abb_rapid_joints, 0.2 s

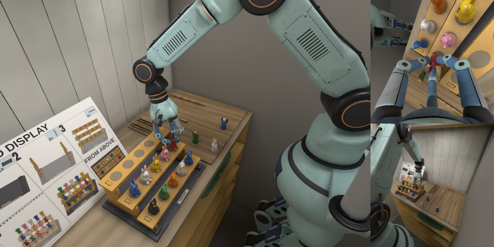R joints -19 37 91 6 64 18, 436 183 143, -31 2 -95, 95 -3 -31, 15, tips 0 -13 147, 15 9 147, -14 8 146. Torso joints 309. Base. Camera 118 630 643, 40 -67 -62, -86 -51 0
MoveAbsJ [-18.9,36.9,91.2,5.8,63.8,17.8], vmax, fine, tool0;
g_MoveTo 15.1;
Set_thumb [0.0,-13.1,146.9];
Set_index [14.9,9.1,146.7];
Set_middle [-13.7,8.5,146.3];
Set_torso [308.7];
Set_base [0.0,0.0,0.0];

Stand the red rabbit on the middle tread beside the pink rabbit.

MoveAbsJ [-18.8,37.0,92.3,6.0,61.9,17.7], vmax, fine, tool0;
g_MoveTo 0.0;
Set_thumb [0.0,-11.1,145.9];
Set_index [7.4,6.6,143.7];
Set_middle [-7.7,7.0,143.8];
Set_base [-0.1,0.0,0.0];
